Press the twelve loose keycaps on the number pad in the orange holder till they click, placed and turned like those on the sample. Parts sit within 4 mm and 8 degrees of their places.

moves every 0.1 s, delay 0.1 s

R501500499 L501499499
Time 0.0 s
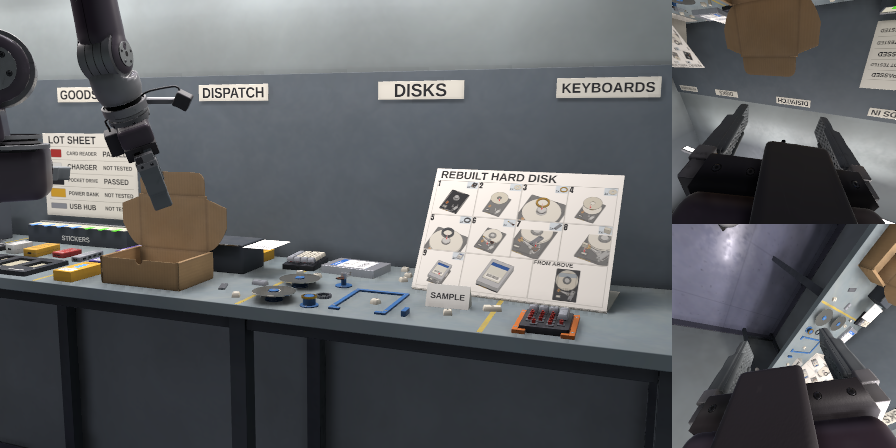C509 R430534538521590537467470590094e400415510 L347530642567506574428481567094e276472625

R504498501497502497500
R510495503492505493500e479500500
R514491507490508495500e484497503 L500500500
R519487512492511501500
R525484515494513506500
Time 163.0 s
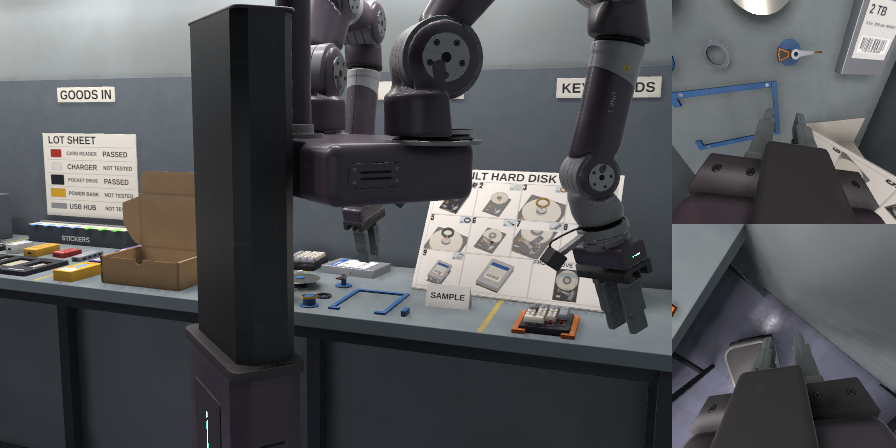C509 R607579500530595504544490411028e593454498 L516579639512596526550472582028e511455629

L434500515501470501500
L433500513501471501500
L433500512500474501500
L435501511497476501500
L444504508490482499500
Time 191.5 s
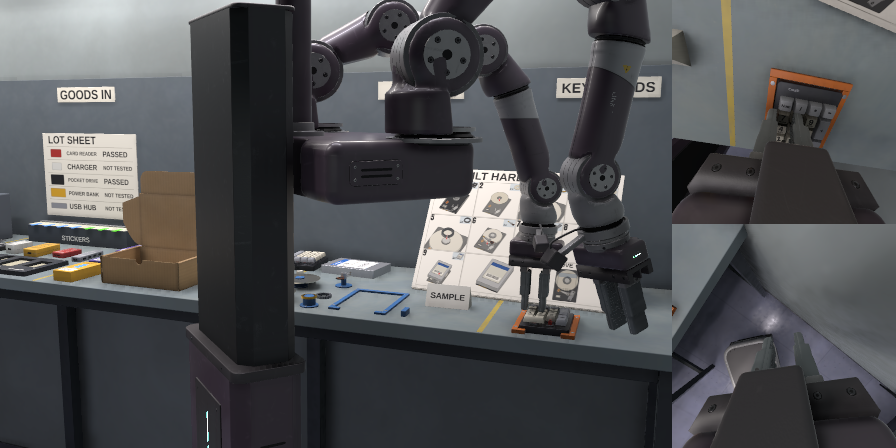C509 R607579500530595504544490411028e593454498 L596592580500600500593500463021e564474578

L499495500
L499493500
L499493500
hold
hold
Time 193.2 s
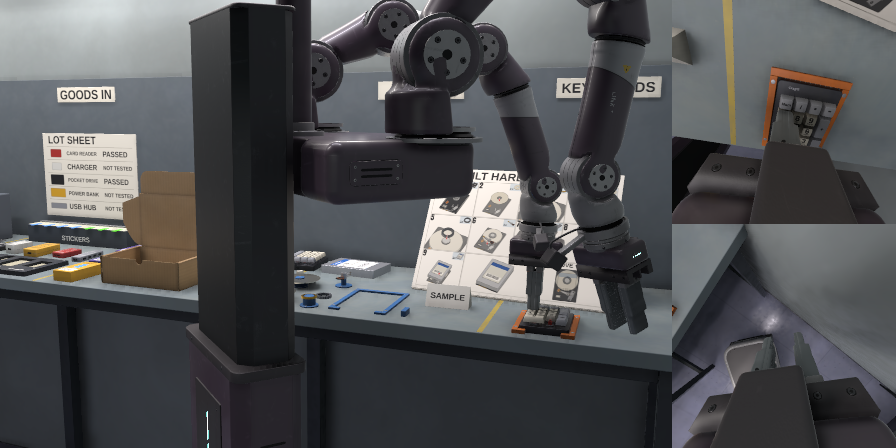C509 R607579500530595504544490411028e593454498 L596592579500600500593501463000e564474578

L498512500
L498514501
L498515501
hold
hold
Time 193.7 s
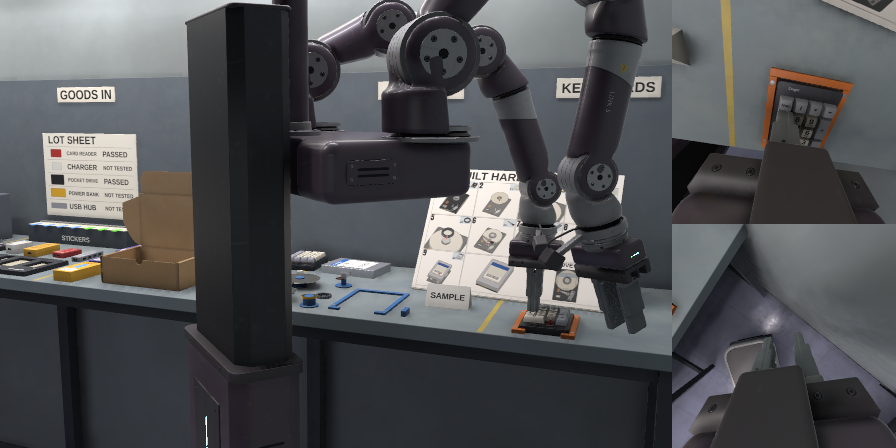C509 R607579499531595505544490411028e593454498 L596592579500600500593500463000e564474578

hold
L498504501
L497494500500500499500
L493482500500500493500
L487473500501500485500
L476477499501500480500
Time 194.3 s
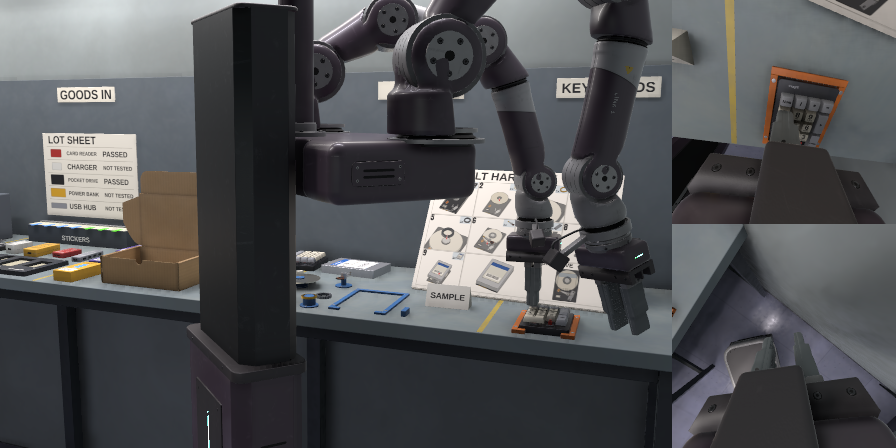C509 R608579500530595504544490411028e593454498 L595588580507600500593494463000e563470578

L470485498501500479500
L475488499501500485500
L484489500501500491500
L493493501
hold
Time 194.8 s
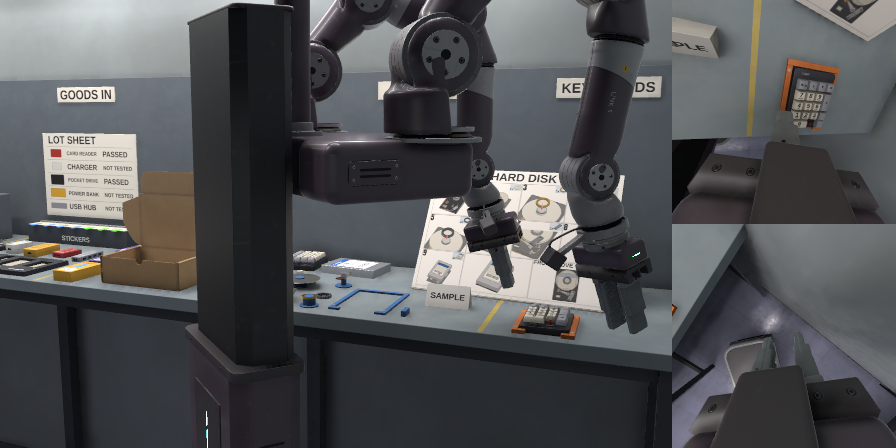C509 R607579500530595504544490411028e593454498 L583580579533594502588470463000e555458577

L499499500
hold
hold
hold
B498502501
B490506504
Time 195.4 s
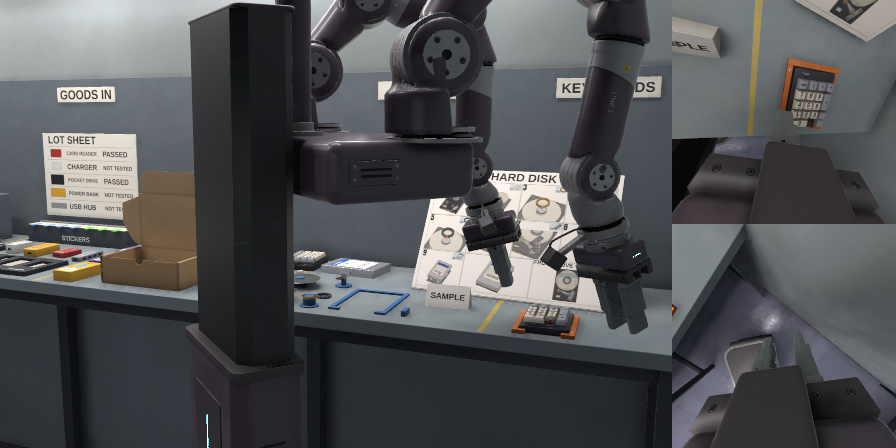C509 R607579500530595504544490411028e593454498 L583580579533594502588470463000e554457577

B479513508
B469520513
B460526516
B452530519
B447533521
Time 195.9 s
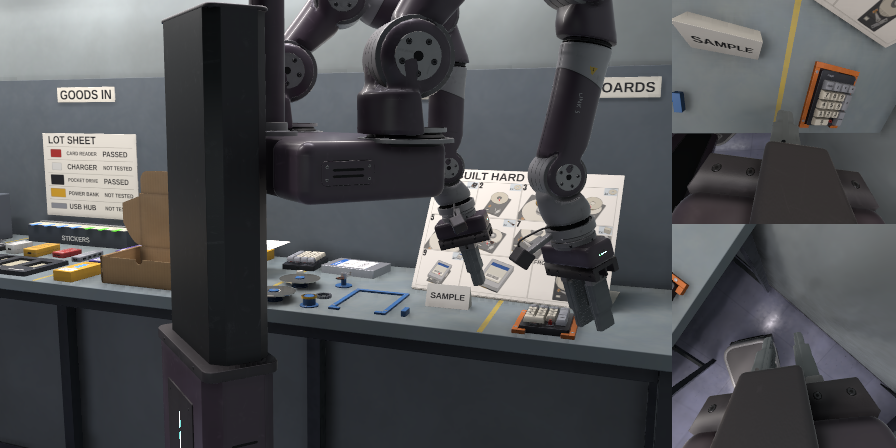C509 R594579505530595506547490412028e579454503 L567580583533594504589470466000e538457580

B445534522
B445534522
B447533522
B451530520
B458526517
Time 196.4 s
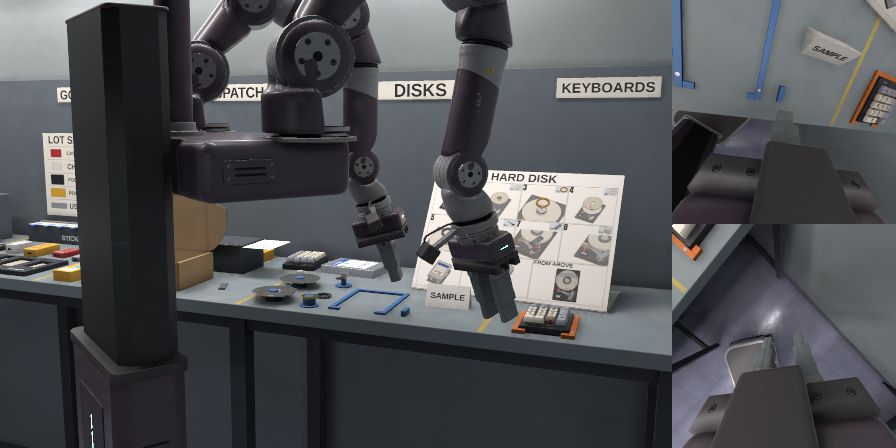C509 R561579514530595508554490416028e547454511 L528580590533594506592470473000e500458585

B467520513
B478514509
B489508505
B496506503
B496511504
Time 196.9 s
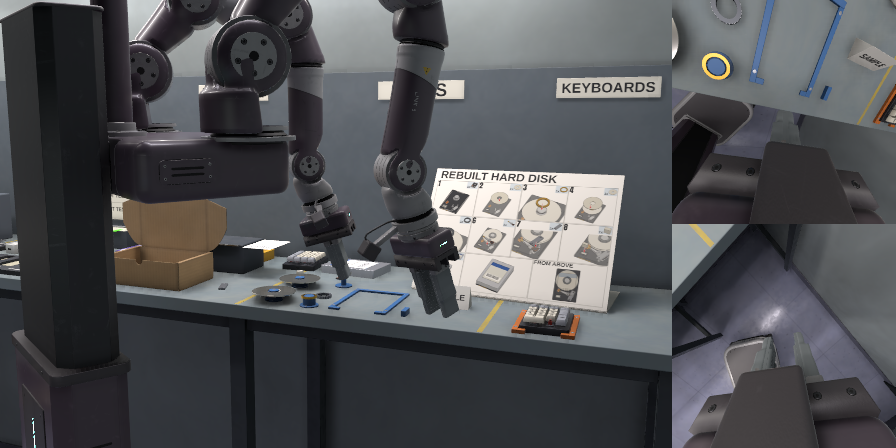C509 R542578518530595509557490419028e529454515 L506579592533594508592469477000e479458586

B491521509
B486533514
B481543518
B478551520
B476555523
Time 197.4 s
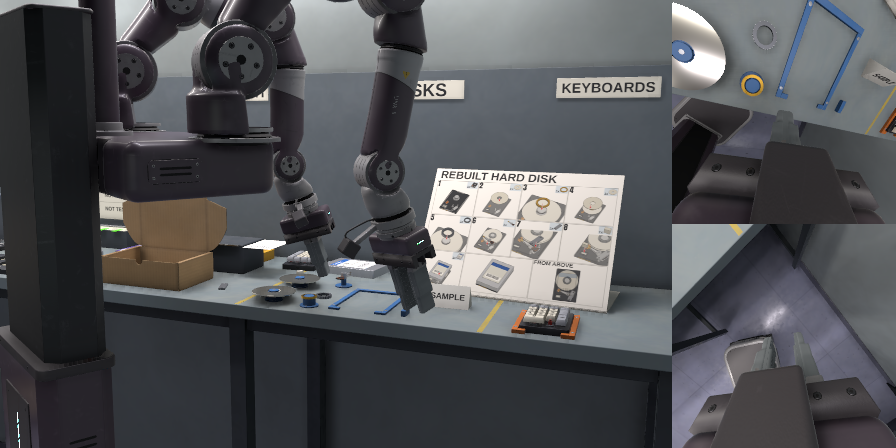C509 R532579530529595510560491421028e517454526 L493580602532594509593470481000e464457595

B474559525
B474560525
B474560525
B475558524
B477553522
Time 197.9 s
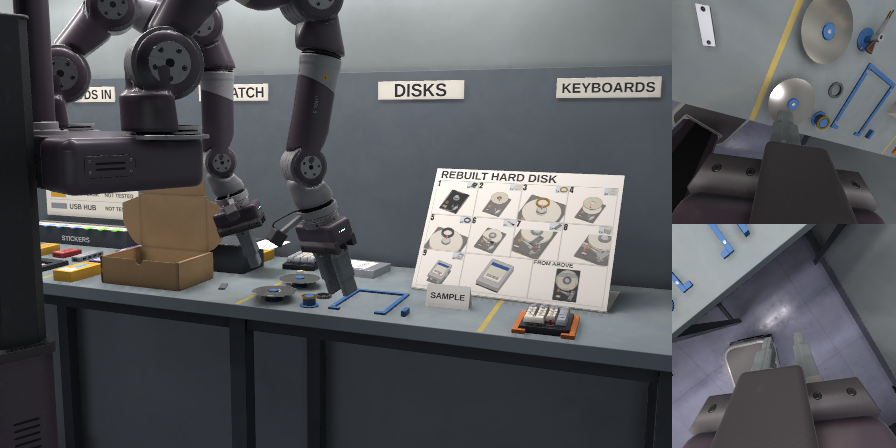C509 R501579555528595513567490427028e487454549 L456580624531594512595470489000e428458614

B480545519
B484537516
L503500498500500500500 B488528512
B493516507
hold
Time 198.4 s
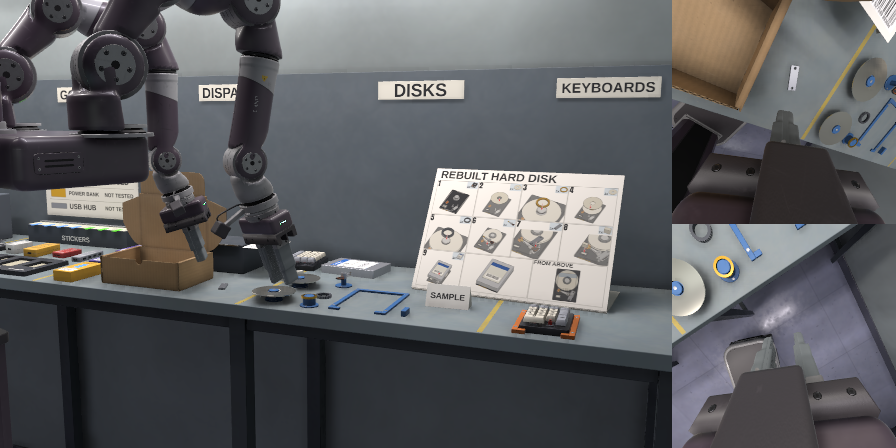C509 R476579572527595514572490431028e464454565 L426580637531594513595469496000e400458625

L502499498
hold
hold
hold
hold
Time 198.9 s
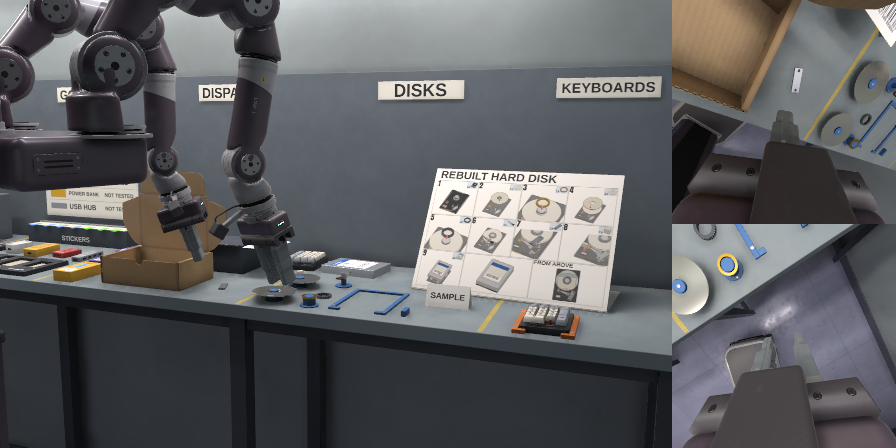C509 R476579572527595515572490432028e462454566 L426580637530594514595470496000e399458626

hold
hold
hold
L490489501501500501500
L477480503502501502528
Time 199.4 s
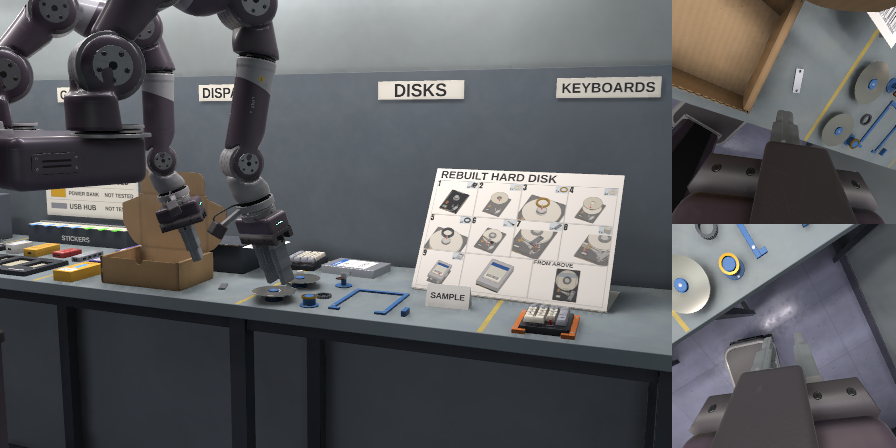C509 R475579572527595515572490432028e462454566 L425580638531594513595470496000e399458626

L455482507502502503500
L437490512503502504500
L429496516503503507500
L429499520503504510500
L431499525503504511500
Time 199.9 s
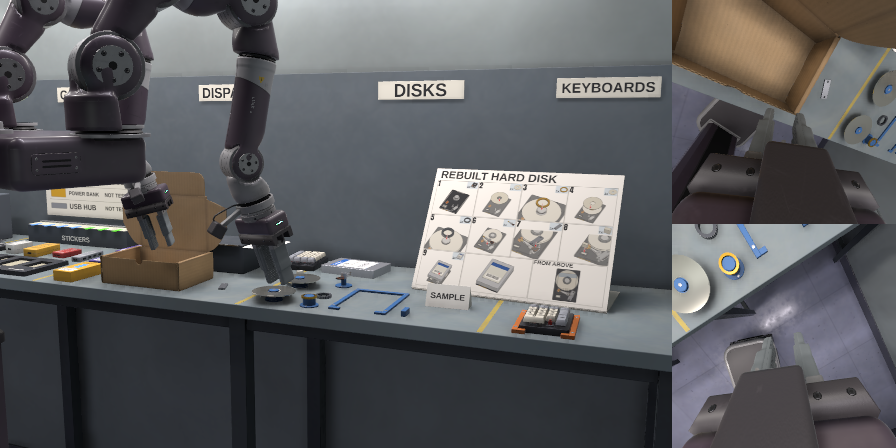C509 R475579572527595515572490432028e462454565 L401573642525595517597476492028e387450633

L433499531503503510500
L438499539505504508500
L442500546507504507500
L450500553509504507500
L457500558509504507500
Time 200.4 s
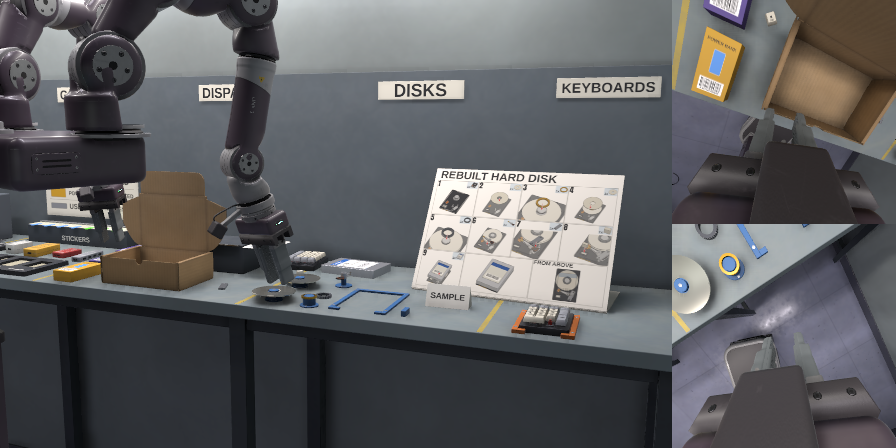C509 R475579572527595515572490432028e462454565 L368573661512597523598492483028e363449653

L464499562505503507500
L469500564499503507500
L474504561487503506500
L478507554477503505500
L484512538480502503500
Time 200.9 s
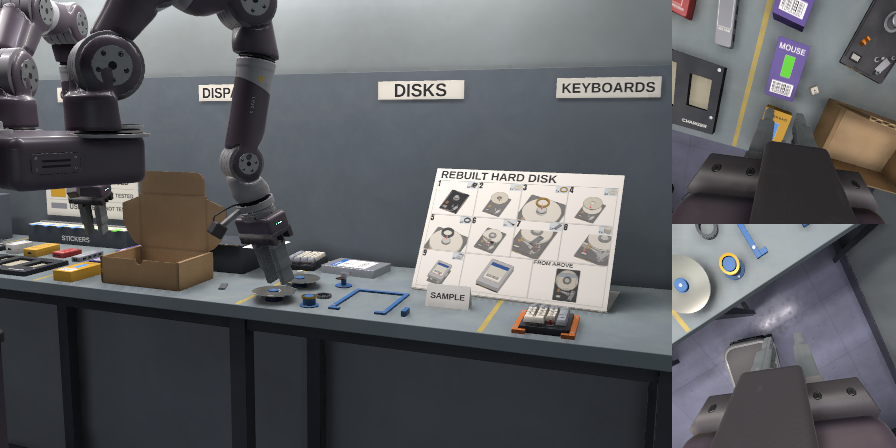C509 R475579572527595515572490432028e462454566 L349574693502598521597503476028e346452663

L489516522489501502500
L495512508496500501500
hold
L500499498
hold
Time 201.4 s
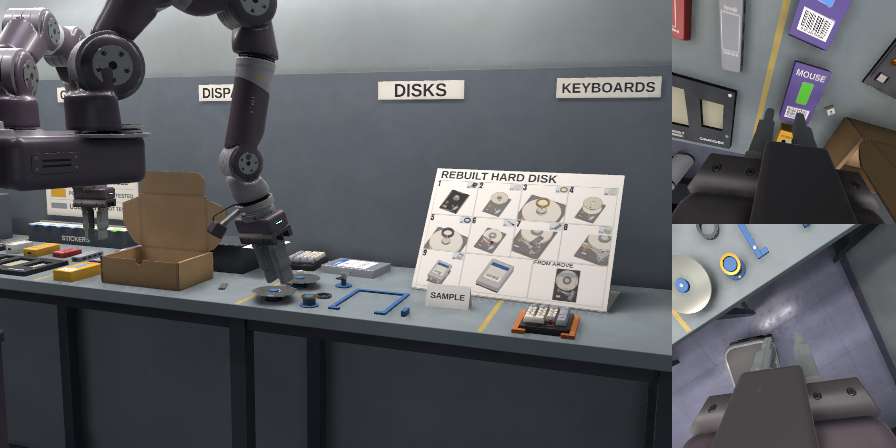C509 R475579572527595515572490432028e462454566 L344580705500600500597500474028e343462672

hold
hold
hold
L500499499
hold
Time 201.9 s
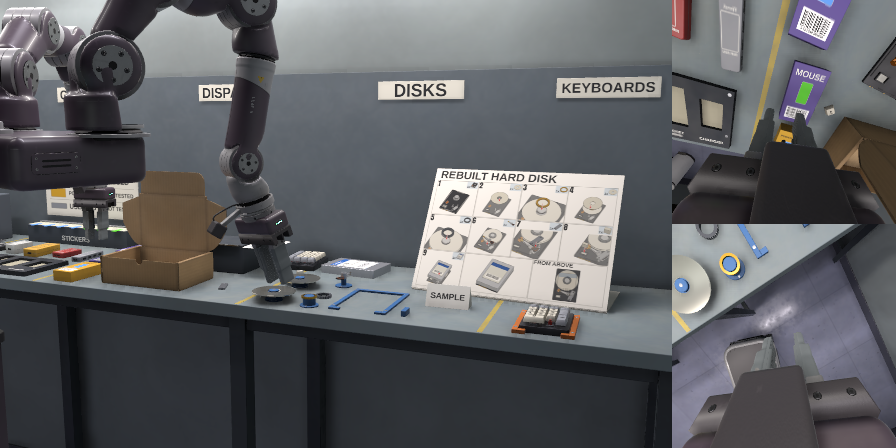C509 R475579572527595515572490432028e462454566 L345580705500600501597500474028e343462671

hold
L507500497501509495500
L513501495502518488497
L514502494504522482500
L513502495507522478500
L513502497510524477500
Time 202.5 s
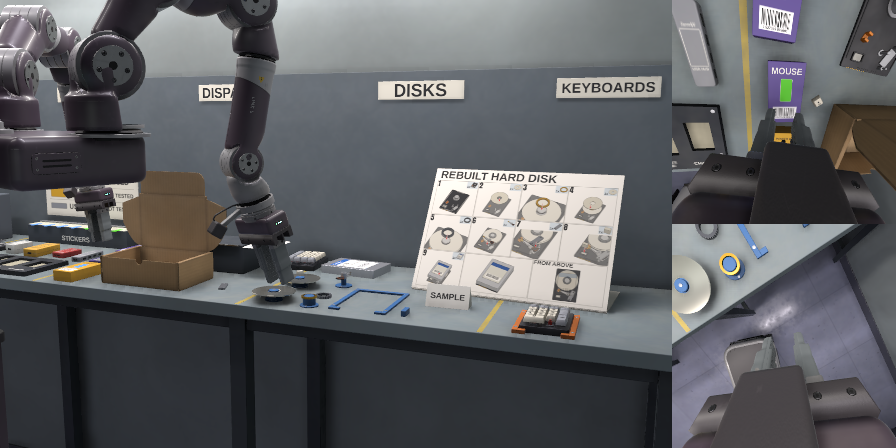C509 R475579572527595515572490432028e462454566 L349581703518598502586485451025e340463671

L516501496514530479500
L521501494519535483500
L528502492525535488500
L531506491526529493500
L528515490518516496500
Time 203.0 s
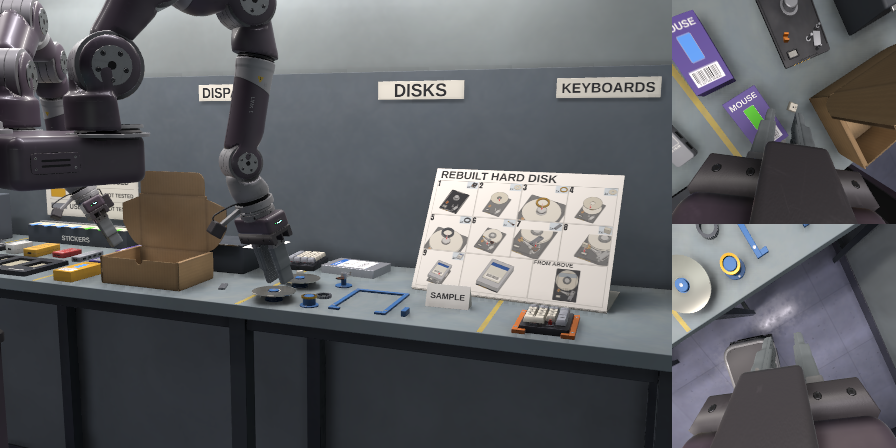C509 R475579572527595515572490432028e462454566 L360584700549587511540489409025e334472663

L522521492510505496500
L511517495
L503510498
hold
hold
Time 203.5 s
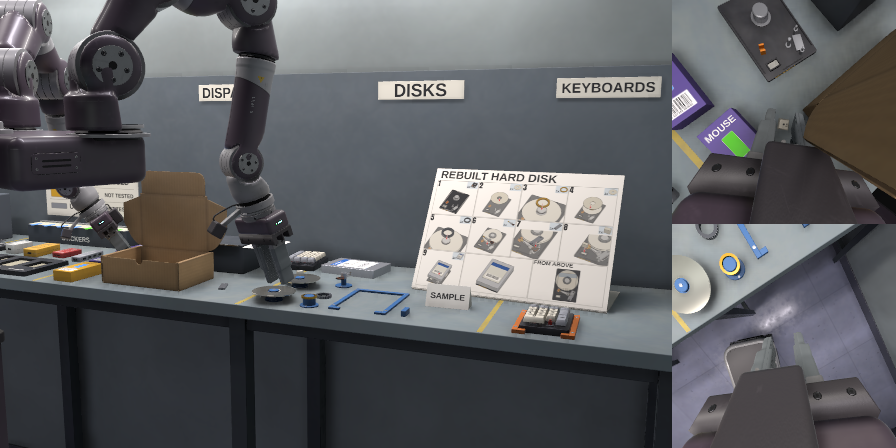C509 R475579572527595515572490432028e462454566 L368592698553583517531500405025e338481658

L500499499
hold
L500500499
L501501499
L502503498
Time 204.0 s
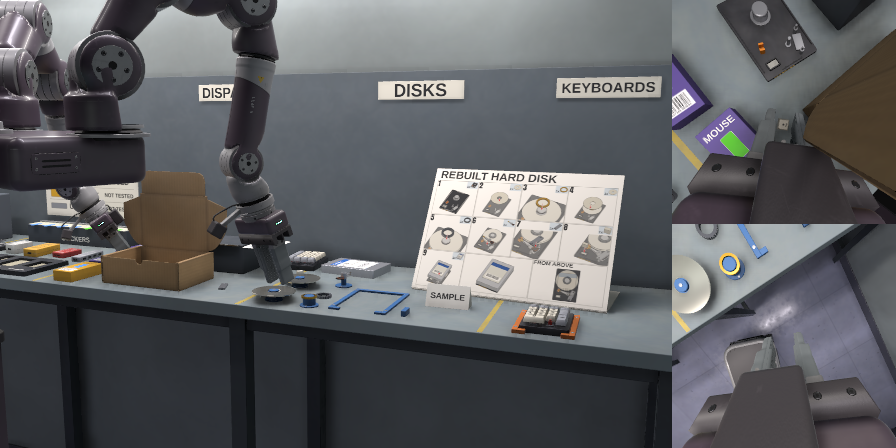C509 R475579572527595515572490432028e462454566 L368592698553583517531500405025e338482658

L502504498
L502504498
L501504498
L500504498
L499503499
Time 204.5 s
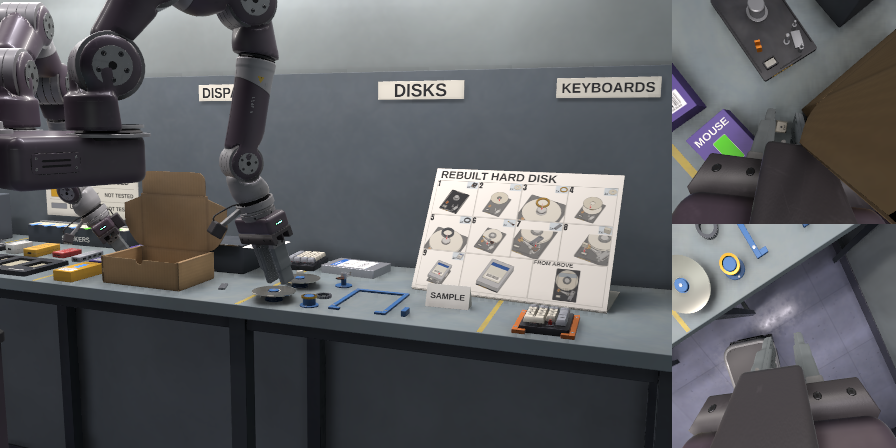C509 R475579572527595515572490432028e462454566 L369595697553583517531500405025e338484658

L499503499
L499504499
L500504499
L500503499
L500503499
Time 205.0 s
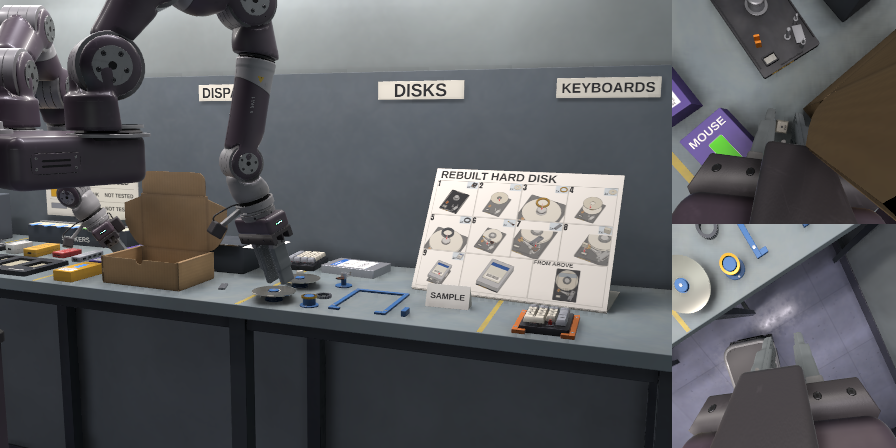C509 R475579572527595515572490432028e462454566 L369597697553583517531500405025e338486658

L500499499
hold
hold
hold
L499499499
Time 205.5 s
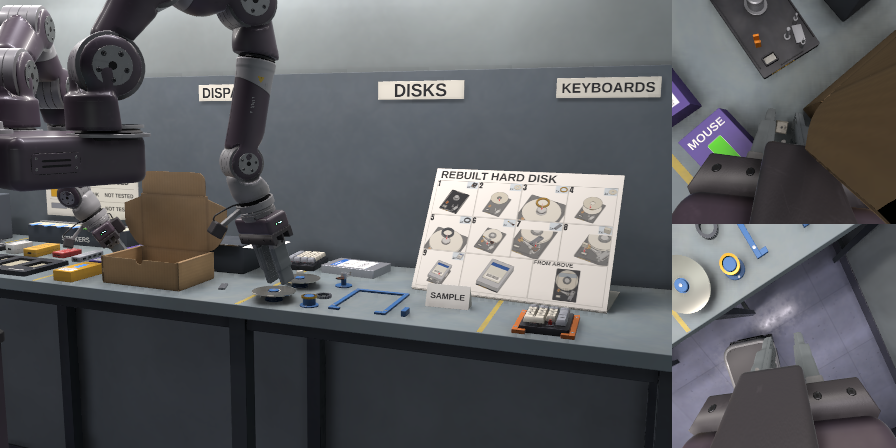C509 R475579572527595515572490432028e462454566 L369597697553583517531500405025e338487658

hold
L499499499500500500489
hold
L500499500
L498495499
L496490498500500500496
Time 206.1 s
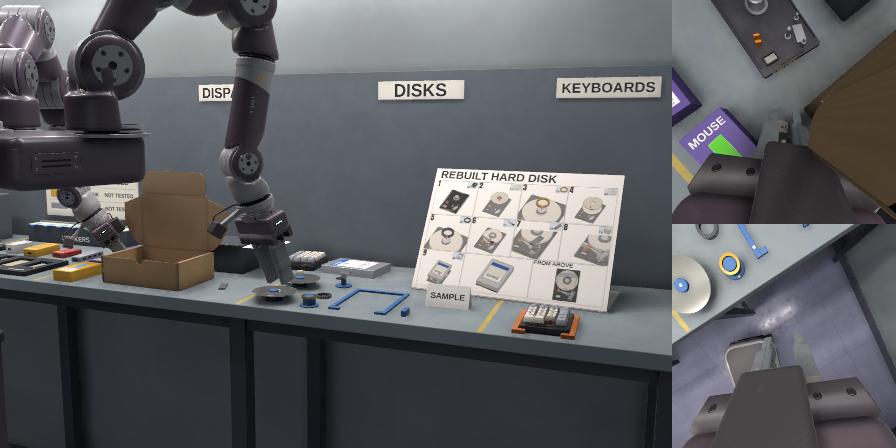C509 R475579572527595515572490432028e462454566 L369597697553583517531500405017e338487659

L492484496
L488479495
L483473494
L480471491500500500500
L479469487
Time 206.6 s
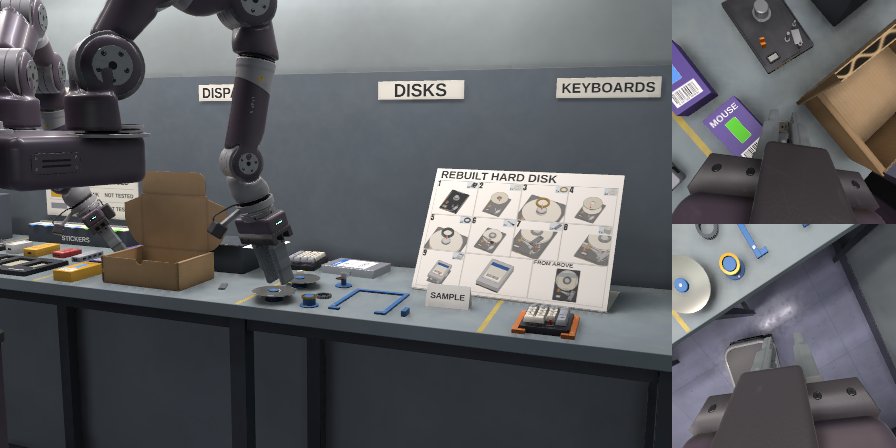C509 R475579572527595515572490432028e462454566 L362587695553583518531501405017e335478656

L479469482
L483470476
L488474472
L495480472
L499485475
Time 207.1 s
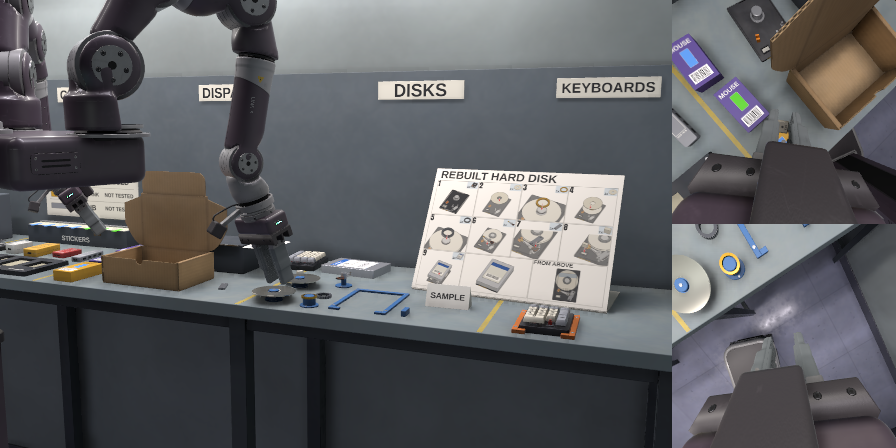C509 R475579572527595515572490432028e462454566 L354572684552583518532501405017e329462648

L501491483
hold
hold
hold
hold
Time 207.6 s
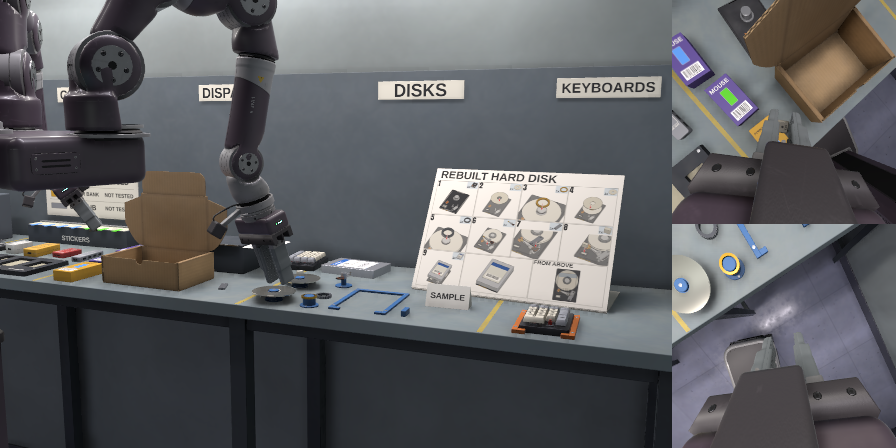C509 R475579572527595515572490432028e462454566 L354569678553583518531500405017e329458643

B501498500
B503493501
B505486501
B508480502
B511474502
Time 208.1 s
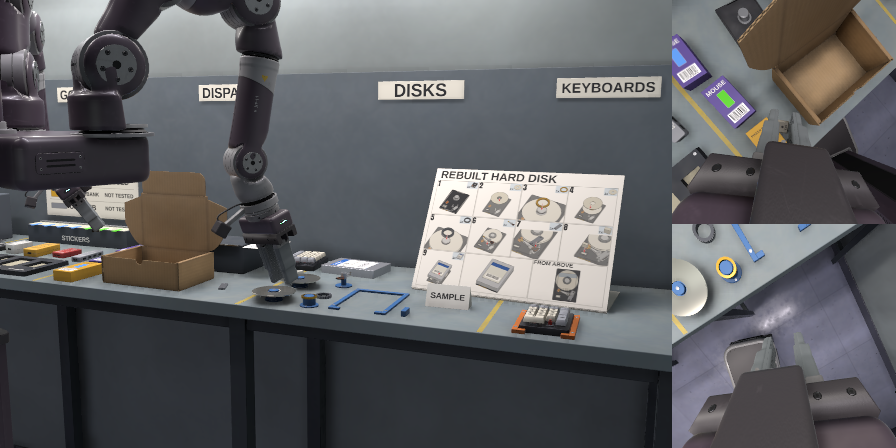C509 R478579571527595515572490432028e465454565 L357569677553583518531500405017e332458642

B514467503
B516461504
B518456504
B520452504
B522448505
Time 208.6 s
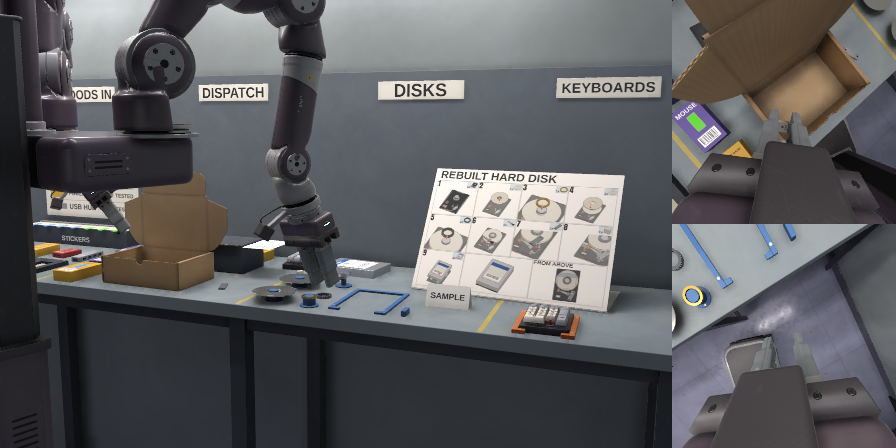C509 R499579565527595515573490433028e484454559 L376569670553583518533500405017e350458635

B523443505
B525439505
B526437506
B527434506
B528433506
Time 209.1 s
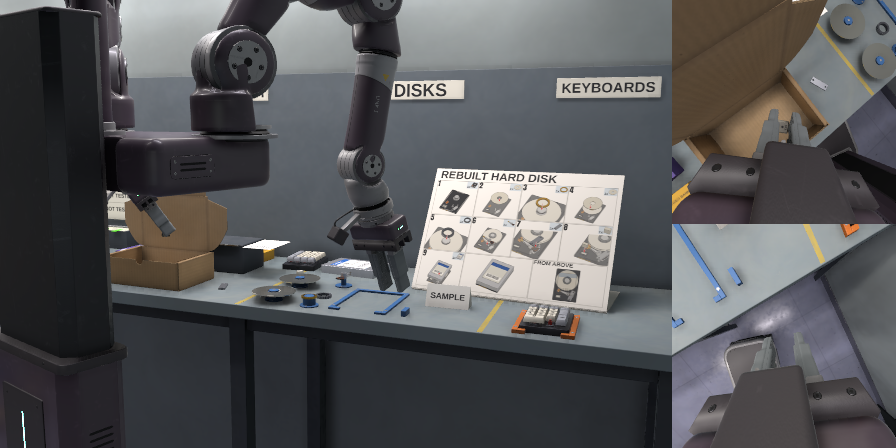C509 R531579557526595516575490434028e515454551 L406569659552583519535500406017e379458624

B528433506
B529432507
B528432507
B528432506
B527434505
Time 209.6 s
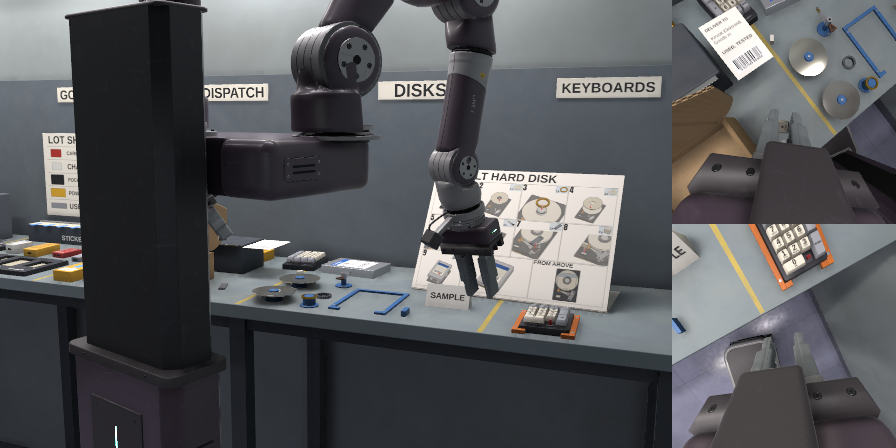C509 R568579548526595516576490436028e552454542 L441569647552583521537500407017e415458612

B527436506
B525439506
B523443505
B522447505
B521450505
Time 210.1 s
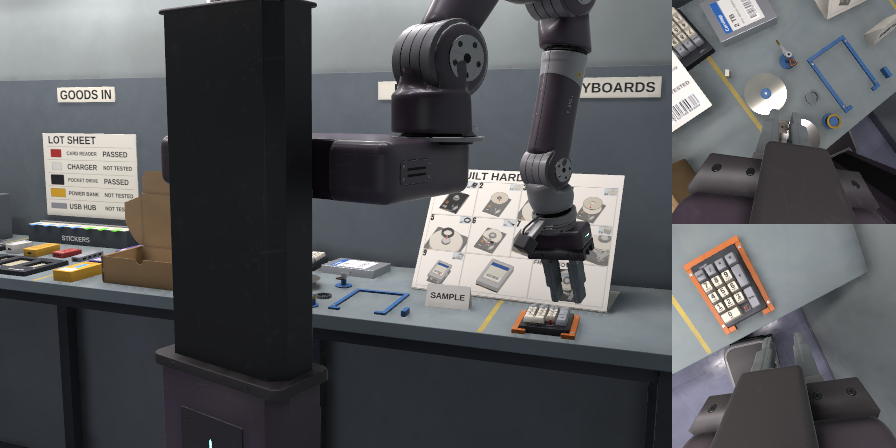C509 R602579541525595517577490437028e587454534 L473569637551583522539500408017e448458601

B518456504
B516461503
B514467503
B511473503
B508479502
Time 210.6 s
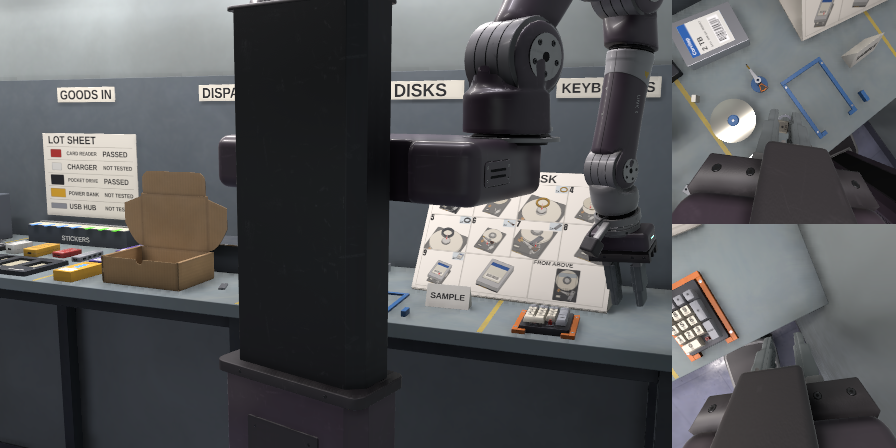C509 R625579536525595517578490439028e610454529 L494569631551583523540500408017e471458594

B506485501
B504492501
hold
hold
hold
